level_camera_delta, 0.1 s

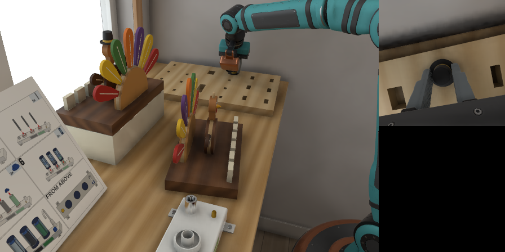R 191 508 1307, 10 94 33, 95 0 -30, 29. Base. Camera 554, 1 51 86, 100 -3 0

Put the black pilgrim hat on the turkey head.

R500500500500500500471 B500500500
